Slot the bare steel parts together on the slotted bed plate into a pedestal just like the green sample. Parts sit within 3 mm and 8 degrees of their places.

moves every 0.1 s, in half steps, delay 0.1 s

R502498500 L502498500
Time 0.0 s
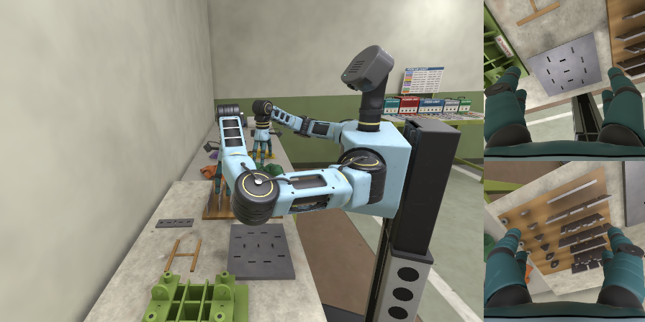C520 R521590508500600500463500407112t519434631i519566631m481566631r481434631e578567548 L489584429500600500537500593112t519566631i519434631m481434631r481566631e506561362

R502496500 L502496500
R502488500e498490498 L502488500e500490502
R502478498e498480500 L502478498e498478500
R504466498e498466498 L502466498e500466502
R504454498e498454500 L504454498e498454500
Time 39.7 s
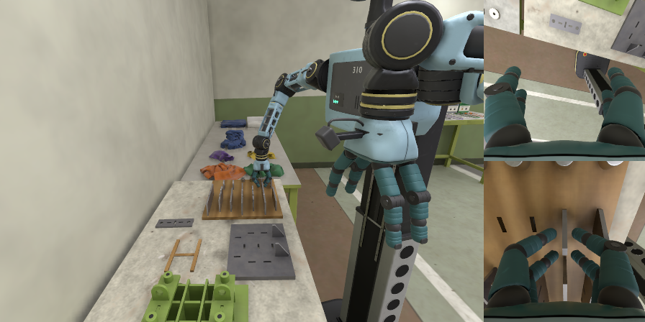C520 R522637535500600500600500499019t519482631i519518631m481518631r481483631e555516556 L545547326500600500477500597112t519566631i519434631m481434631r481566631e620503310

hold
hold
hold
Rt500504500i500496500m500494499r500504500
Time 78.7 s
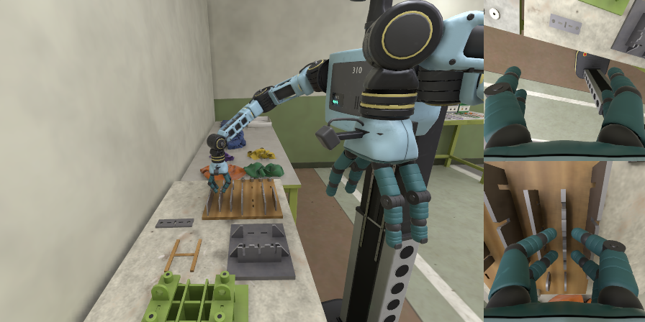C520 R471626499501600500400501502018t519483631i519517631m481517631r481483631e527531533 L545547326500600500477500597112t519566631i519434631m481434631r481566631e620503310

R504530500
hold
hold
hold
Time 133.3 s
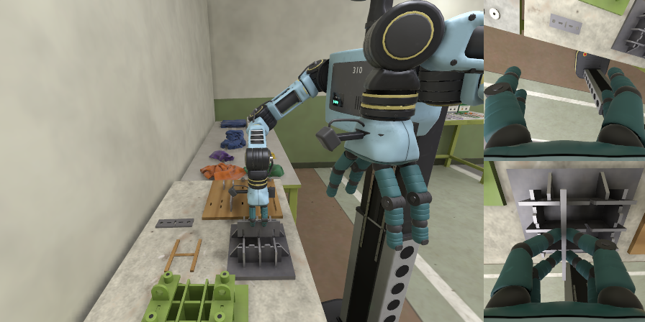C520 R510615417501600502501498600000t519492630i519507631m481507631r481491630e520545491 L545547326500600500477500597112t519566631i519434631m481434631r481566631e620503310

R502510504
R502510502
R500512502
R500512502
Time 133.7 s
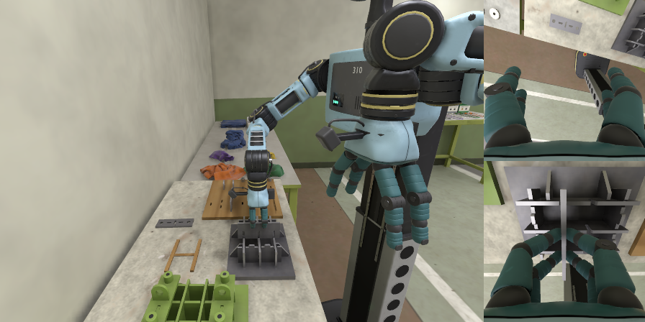C520 R510617418501600501500499600000t519492630i519507631m481507631r481491630e521545491 L545547326500600500477500597112t519566631i519434631m481434631r481566631e620503310

R502512502
R502512504
R502512504
R502512504
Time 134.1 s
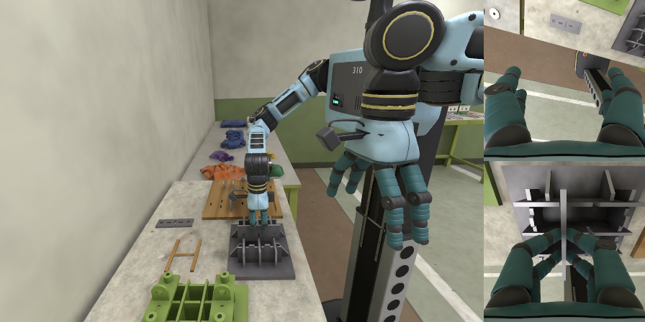C520 R510619418501600501500499600000t519492630i519507631m481507631r481491630e521546491 L545547326500600500477500597112t519566631i519434631m481434631r481566631e620503310

R502512502
R502512502
R502512502
R502512504
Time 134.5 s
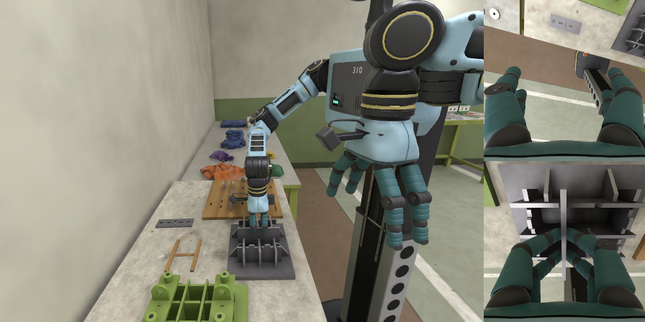C520 R510622418501600501500499600000t519492630i519507631m481507631r481491630e522547490 L545547326500600500477500597112t519566631i519434631m481434631r481566631e620503310

R502510502
R502510502
R502512502
R502512504
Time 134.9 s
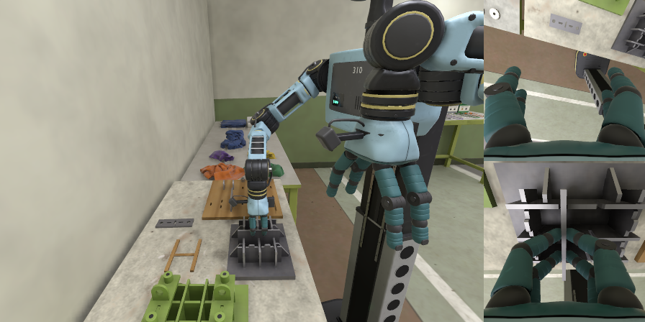C520 R510624418501600501500499600000t519492630i519507631m481507631r481491630e522547490 L545547326500600500477500597112t519566631i519434631m481434631r481566631e620503310

R502512504
R500512504
R500512502
R500512504
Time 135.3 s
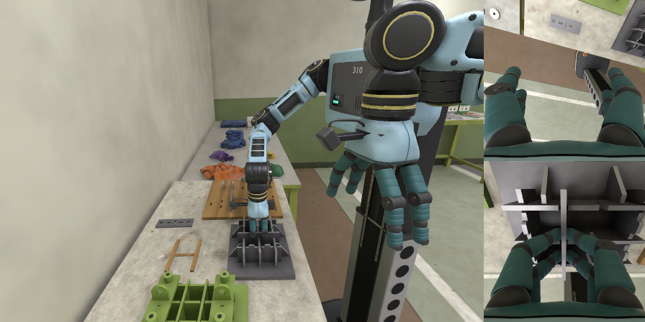C520 R510626418501600501500499600000t519492630i519507631m481507631r481491630e523548489 L545547326500600500477500597112t519566631i519434631m481434631r481566631e620503310

R502512504
R502512504
R500512504r500537472
R500512504
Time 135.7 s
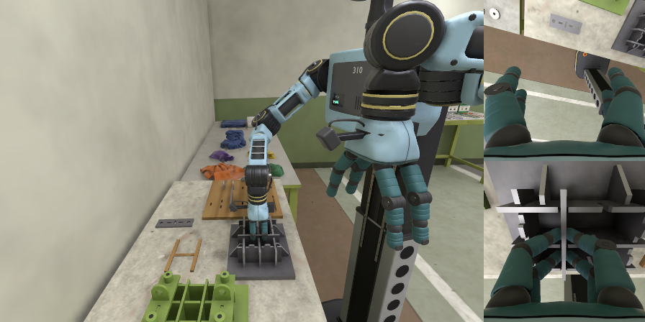C520 R510629418502600501500499600000t519492630i519507631m481507631r481491630e524549488 L545547326500600500477500597112t519566631i519434631m481434631r481566631e620503310

hold
hold
hold
hold
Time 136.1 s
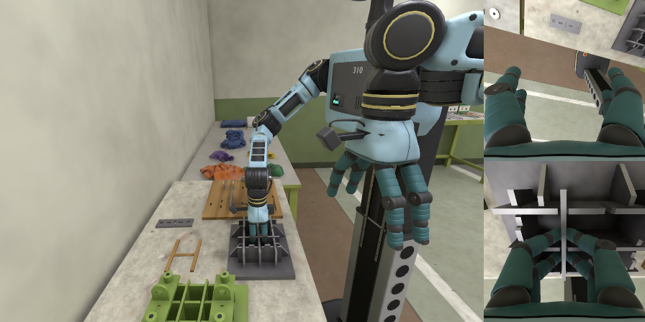C520 R510630418502600501500499600000t519492630i519507631m481507631r481491630e524549488 L545547326500600500477500597112t519566631i519434631m481434631r481566631e620503310

R500498502
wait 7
Rt500520488i500466475m500466474r500535475
R502500502t500510496i500483491m500483491r500517491
R502500504t500499500i500501500m500501500r500499500
Rt500497500i500503500m500503500r500497500
R502502504t500496500i500504500m500504500r500496500
Rt500493500i500509500m500509500r500494500
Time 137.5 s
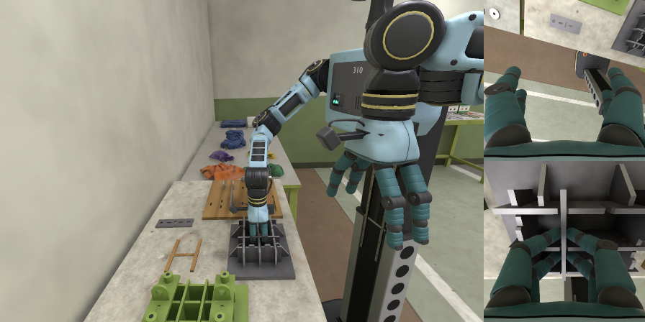C520 R510630418501600501500499600004t519489630i519510631m481509631r481489631e524549488 L545547326500600500477500597112t519566631i519434631m481434631r481566631e620503310

Rt500492501r500494500
Rt500496501i500506500m500506500
R502498502i500502500r500498500
R502486502
